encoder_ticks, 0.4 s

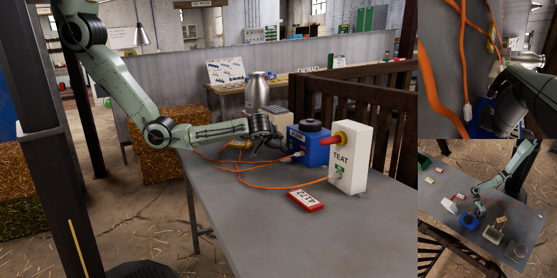R joints 46 26 73 56 -80 -135, 661 -334 43, 73 -24 -64, 32 95 0, 9, tips 22 36 128, 24 76 130, 8 52 86, -13 50 74. Torso joints 680. Base. Camera -131 -1015 482, 51 79 -34, 82 -57 -9
2570,2344,2884,2686,1141,508,9,22,36,128,24,76,130,8,52,86,-13,50,74,680,0,0,2048

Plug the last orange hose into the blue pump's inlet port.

2568,2321,2929,2667,1164,545,15,22,32,129,23,80,130,8,52,89,-13,49,79,680,0,0,2048
